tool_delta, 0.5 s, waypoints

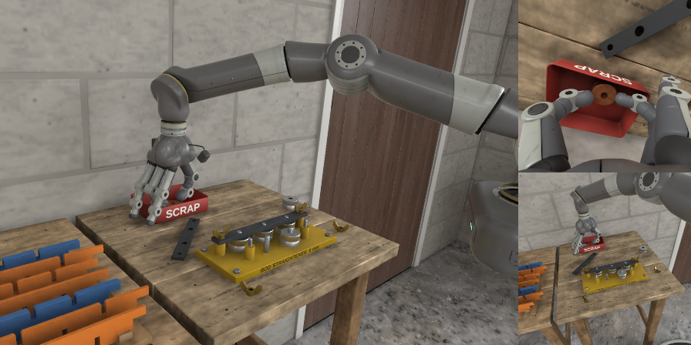R -185 404 980, 0 100 0, -53 0 -85, 34, tips 0 -30 159, 30 102 174, 0 27 161, -30 95 176. Base. Camera 436, 2 30 95, 100 -7 0

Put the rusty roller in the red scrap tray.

R501500500500500500509t500495500i500504497m500504500r500509495
